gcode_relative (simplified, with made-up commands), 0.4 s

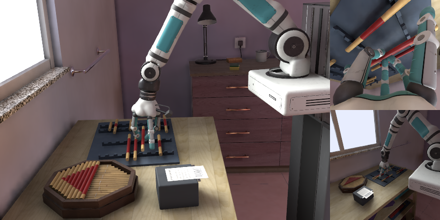R 577 -79 57, 17 -2 -98, 98 -8 18, 11, tips 0 -13 147, 101 -33 139, 7 11 146, -8 11 147, -101 -33 139. Base. Camera 649 1249 588, -11 -94 -31, -99 13 -4

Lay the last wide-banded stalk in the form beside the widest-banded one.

G91 G1 X0.3 Y-0.2 Z3.3 A-1.0 B-0.1 C3.5 S0.0
M100 (index) -2.4 1.5 1.8
M100 (little) 2.5 0.5 1.0
